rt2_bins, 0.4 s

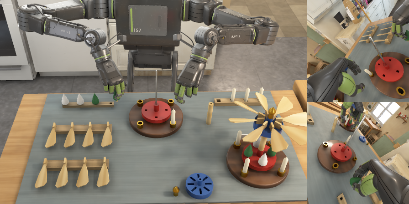R 448 -98 106, 0 0 -100, 80 59 0, 13, tips 15 32 124, 24 58 125, 6 60 125, -10 40 60, -21 39 54. L 504 155 154, 2 -2 -100, -89 46 -3, 32, tips 15 -23 124, 24 -70 125, 6 -71 125, -10 -40 66, -21 -40 59. Base. Camera 1512 104 1008, -75 -4 -66, -6 100 0

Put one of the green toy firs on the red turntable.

0 169 197 148 126 117 173 253 128 131 127 128 127 127 128 127 127 128 129 127 128 129 127 81 199 131 131 130 107 169 128 128 128 128 128 128 128 128 128 128 128 128 128 128 128 128 128 128
